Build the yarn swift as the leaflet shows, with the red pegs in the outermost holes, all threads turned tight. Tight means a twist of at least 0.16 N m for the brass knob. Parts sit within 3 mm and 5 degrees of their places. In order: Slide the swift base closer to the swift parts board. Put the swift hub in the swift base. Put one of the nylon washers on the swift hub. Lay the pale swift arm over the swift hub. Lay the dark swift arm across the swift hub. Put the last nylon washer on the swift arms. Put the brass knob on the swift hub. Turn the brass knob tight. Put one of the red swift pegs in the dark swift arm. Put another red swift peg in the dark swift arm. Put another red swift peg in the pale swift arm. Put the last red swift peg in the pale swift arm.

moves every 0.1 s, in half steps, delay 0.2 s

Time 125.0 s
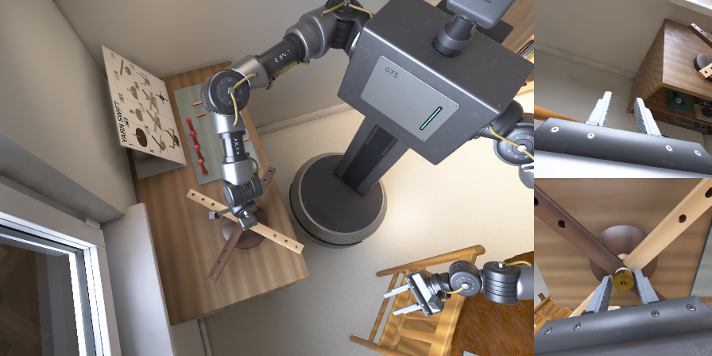C569 R484758313500600500444500583041e476651362 L595746246432567470460500592041e703677262

hold
hold
hold
hold
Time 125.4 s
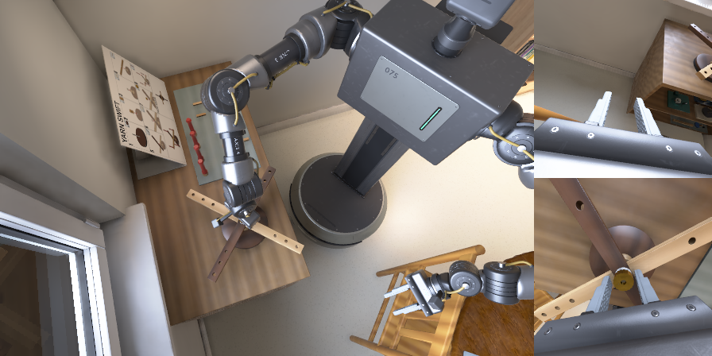C569 R484758313500600500426500568041e476651362 L595746246432567470460500592041e703677262

hold
R500478500
R498456501
R496438505497500502500
R491438517494502506495
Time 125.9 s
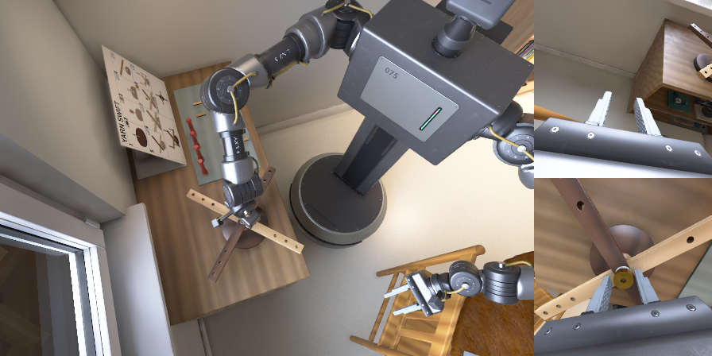C569 R484755313500600500427500568041e476651362 L595746246432567470460500592041e703677262

R478442543488504511500
R464452569485504514500
R455468589481506518500
R450484594479506519500e446498615
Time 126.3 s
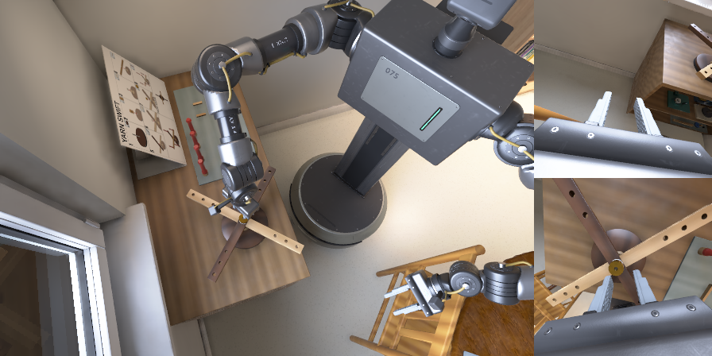C569 R482743318494600494428500569036e472641369 L595746246432567470460500592041e703677262

R450496594478506522500e452516616
R448504593478506522500
R447512591479508524500e467538626
R446516589479508524500e474556631
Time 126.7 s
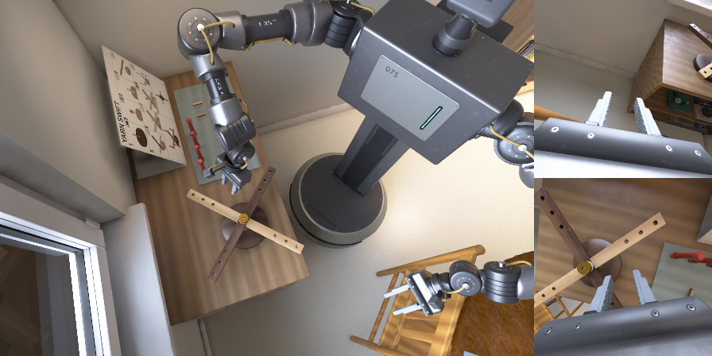C569 R472740337480596480431500572036e461639392 L595746246432567470460500592041e703677262

R445522588479508524500e487558637
R441528585479506524500e496554644
R442540575481506523500
R443550565483506519500
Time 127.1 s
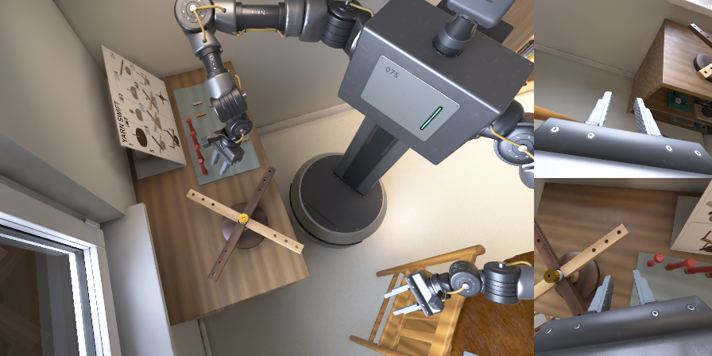C569 R460744355463587468434501576036e456649419 L595746246432567470460500592041e703677262

R452552542488504516500e521566596
R463544519491502512500
R480526502
hold
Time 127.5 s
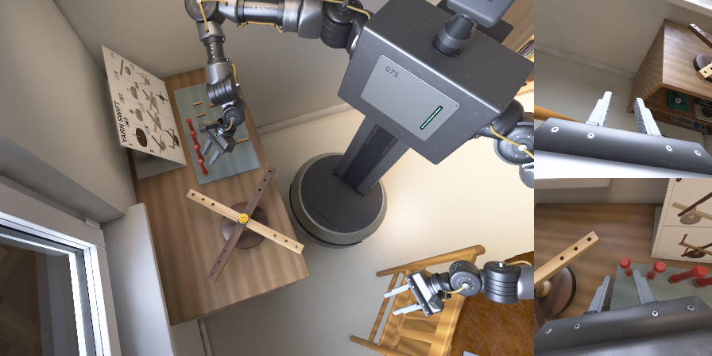C569 R450753367452579461437500578036e458661443 L595746247432567470460500592041e703677262

hold
hold
hold
hold
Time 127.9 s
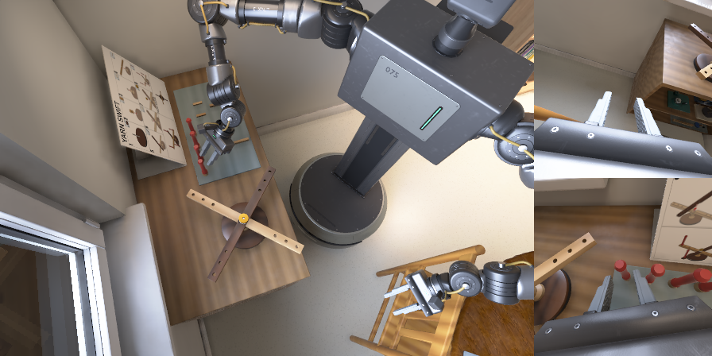C569 R448755367450577460437500578036e460664446 L595746246432567470460500592041e703677262

hold
R501502497
hold
hold
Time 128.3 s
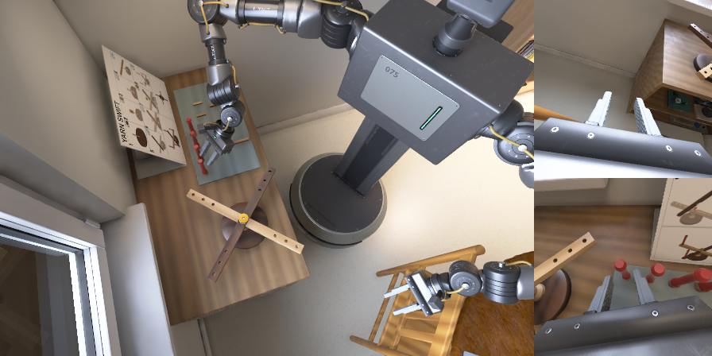C569 R448755367450577460437500578036e460664446 L595746246432567470460500592041e703677262

hold
R492520493
R482542485498500501500
R476554482
R477552484
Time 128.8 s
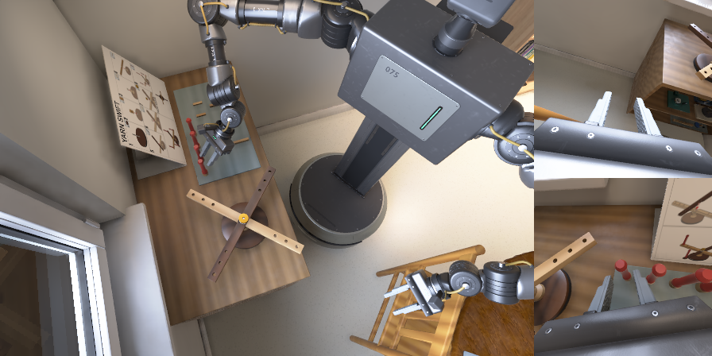C569 R448757366450577460437500578036e459665445 L595746246432567470460500592041e703677262

R480544486
R487534489
R493518495
hold
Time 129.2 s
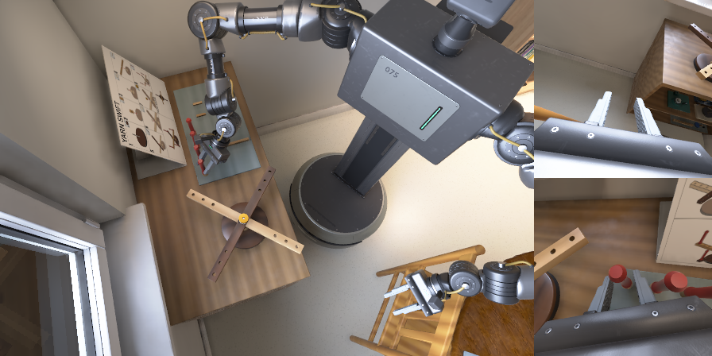C569 R443767362450577459437500578036e459671439 L595746246432567470460500592041e703677262

R500500500
hold
R500498500501500502464
hold
R500500500
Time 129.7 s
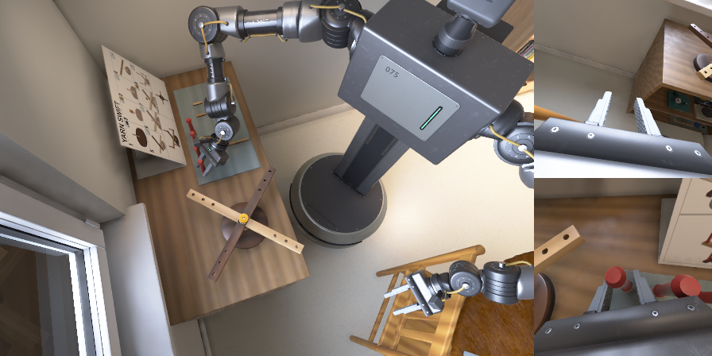C569 R442770362450576459437500578036e459673438 L595746246432567470460500592041e703677262

hold
hold
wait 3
R500480500
R502456499
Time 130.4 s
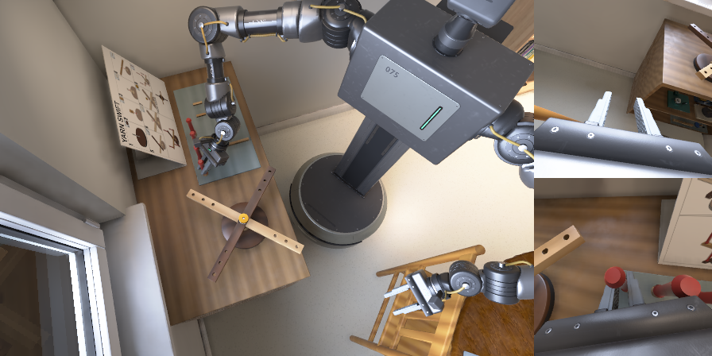C569 R442770362450576460437500578015e459673438 L595746246432567470460500592041e703677262

R503432489499496498500e495458512
R507424475500490500500
R512426449500486500500
R520434423500482500500
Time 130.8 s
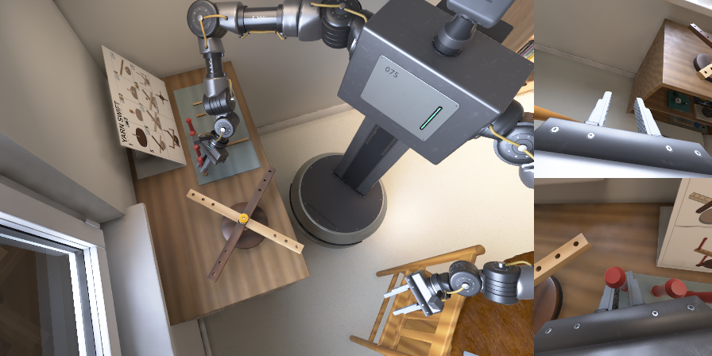C569 R443762361450576459436500577015e459668440 L595746246432567470460500592041e703677262

R524448405500478500500
R528462396502476499500
R529474391502474499500e490486415
R529480391500474500500e495488415
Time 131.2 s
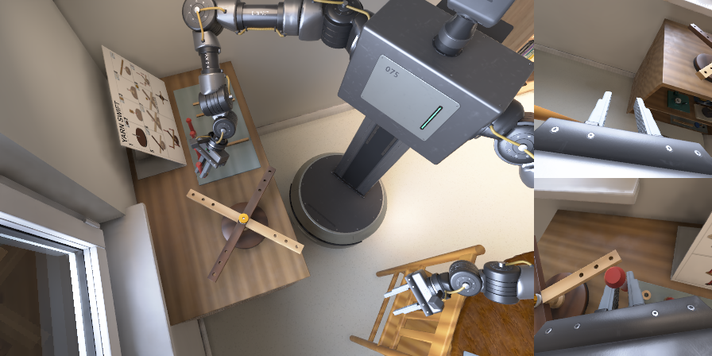C569 R446749347456576453427500569015e457662433 L595746246432567470460500592041e703677262

R531486390500472500500e501492414
R530490392500472500500e504496419
R532496391500472500500e509500416
R530498392498472501500e515506418
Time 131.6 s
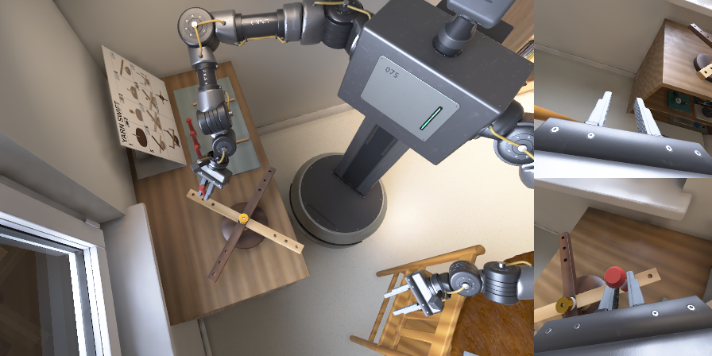C569 R452744325465577446416500554015e456660416 L595746246432567470460500592041e703677262

R530500392498474501500e520508415
R530504392500476500500e522508415
R532506391499478498500e530508408
R529508398500480500500e535514413
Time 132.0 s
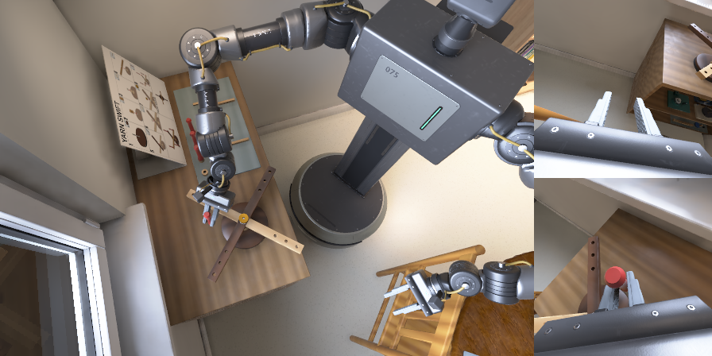C569 R458744303476577440407500537015e459660398 L595746246432567470460500592041e703677262

R523508417498484501500e532516428
R517506437498490501500
R509504467
R503500489500498500500
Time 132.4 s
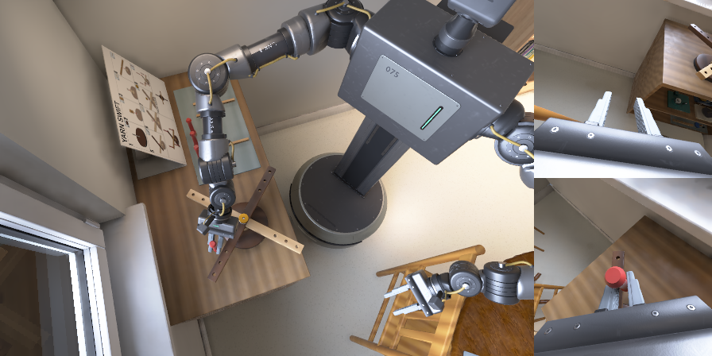C569 R464746282485577438403500523015e465663381 L595746246432567470460500592041e703677262

hold
hold
hold
hold
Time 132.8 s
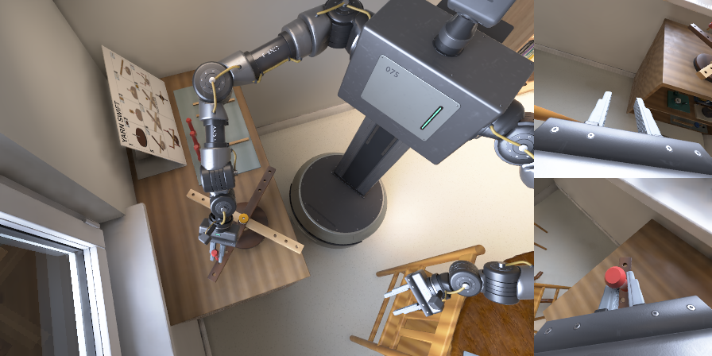C569 R465746278487577437402500521015e467663377 L595746246432567470460500592041e703677262

R492492479
R487488457
R482492441
R484506440
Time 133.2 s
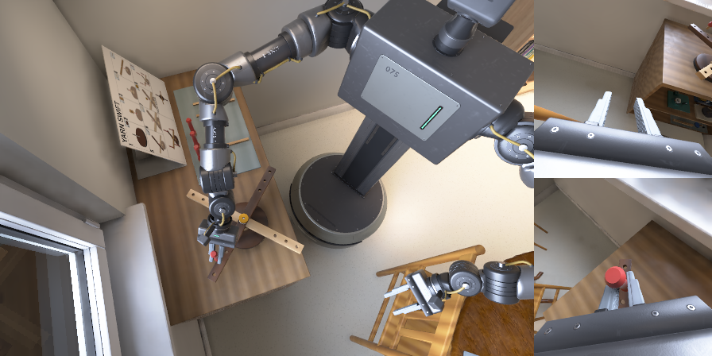C569 R464745275487576437402500521015e468663376 L595746246432567470460500592041e703677262

R488524459
R494536482
R496540498
R500534500
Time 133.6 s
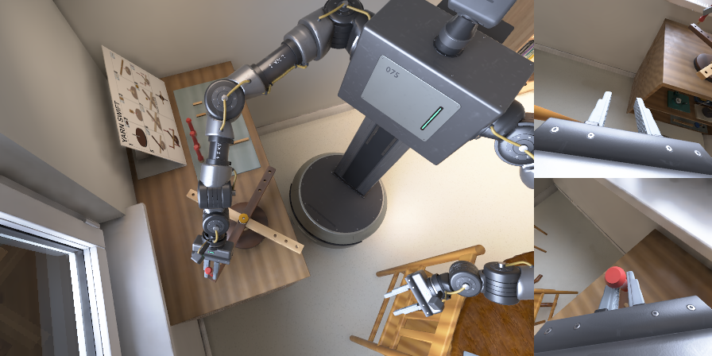C569 R461748265487577437402500521015e474666366 L595746246432567470460500592041e703677262

R500522500
hold
R500500500
hold
